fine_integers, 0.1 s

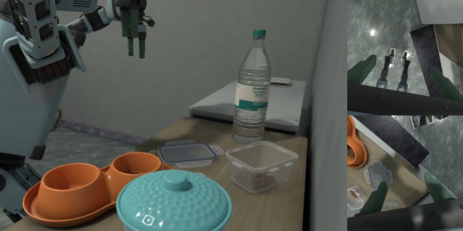R 270 -346 322, 0 0 -100, 7 100 0, 73. L 432 -13 232, 0 0 -100, 0 -100 0, 110. Camera -34 -1111 329, 49 82 -30, 86 -51 3
26997,-34615,32195,1125,31388,13,7299,43179,-1268,23160,31407,9,6,11000

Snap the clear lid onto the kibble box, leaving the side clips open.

28236,-36707,30295,5079,30994,11,3299,43199,-1302,23153,31414,7,-1,11000
